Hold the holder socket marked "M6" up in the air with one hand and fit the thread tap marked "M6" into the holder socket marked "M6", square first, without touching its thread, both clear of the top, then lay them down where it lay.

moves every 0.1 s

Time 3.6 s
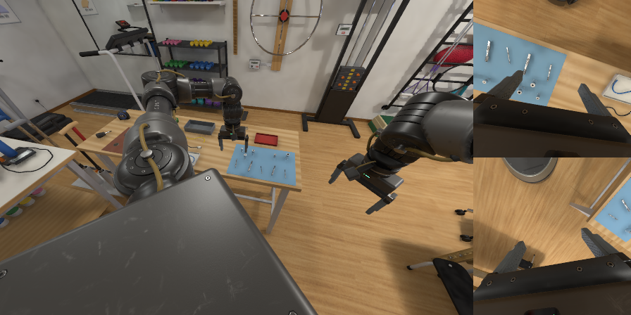C546 R585608311500600500447500585110e582515249 L497636392502600497401503514110e439554376

Re499499500 L505495506503500502500e509494503
L504496504503500502500
L502496503
hold
L501499501
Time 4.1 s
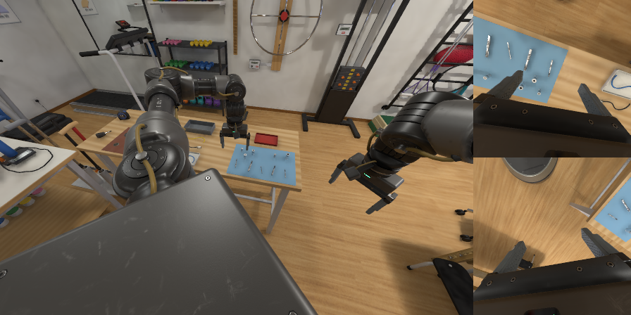C546 R585608311500600500447500585110e582514249 L498634394500600500401500514110e442553377

hold
hold
R500500500500501501460 L500501499500500500460
R495500500502508503460 L500504499500500500460
R489500501504515507460 L500509499500500500460
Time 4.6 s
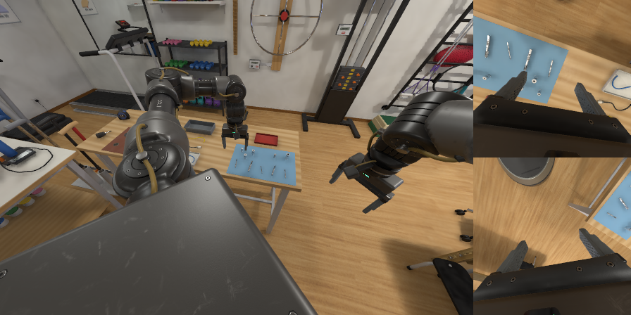C546 R584608311497600502454497589095e583515249 L498636394500600500401500514088e442553377

R484501502506521510460 L500513499500500500460
R482501503506524512460 L500516500500500500460
R481500503506526513460 L500519500500500500460
R480500503505526514465 L500521500500500500472
R480500503504526515500 L500522500
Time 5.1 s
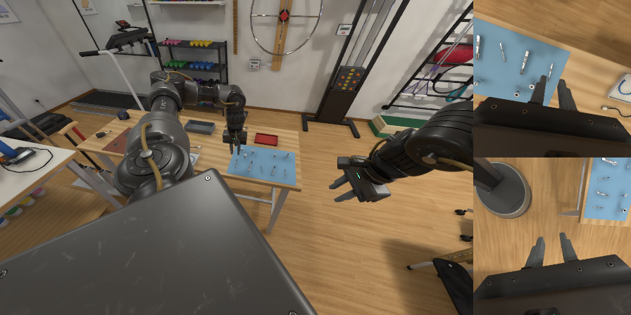C546 R574608313479596517498483598024e597521241 L498645394500600499401500514024e444555378

R481500503503525515500 L500521500
R481500503502525516500 L500519499
R480500503501525518500 L500517499
R480499502500524518500 L500514500
R482499502499522518500 L500512500
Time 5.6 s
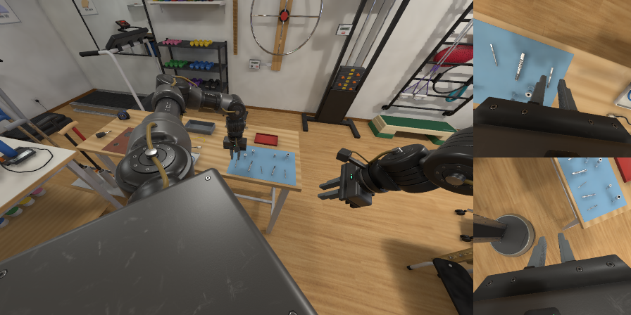C546 R564608314463587531545487588024e609533234 L498654394500600500401500514024e446558378

R485499502499517515500 L500510500
R489500502500513511500 L500507500
R494500501500507505500 L500504500
hold
hold
